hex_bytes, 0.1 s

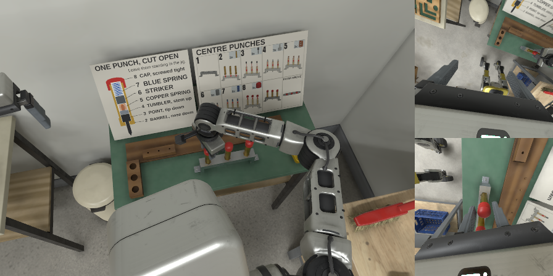R 0 877 411, 0 100 0, -54 0 84, 37. L -367 484 270, 0 100 0, 95 0 31, 110. Base. Camera 1024, 0 89 46, 100 0 0

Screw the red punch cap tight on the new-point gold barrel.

8008008008017FF566AA3800800800800800800000800800800
